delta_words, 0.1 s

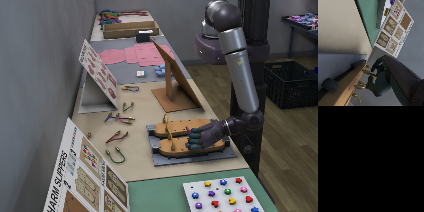R 81 626 1056, -73 34 59, -61 6 -79, 4, tips 17 35 106, 18 63 108, 6 44 64, -10 42 57, -22 41 51. Base. Camera 689, -2 42 91, 100 4 0

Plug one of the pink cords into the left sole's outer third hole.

R right 0 tipaway 0 close 4t501503501i500495500m500499510r500498509l501498509 B500500500
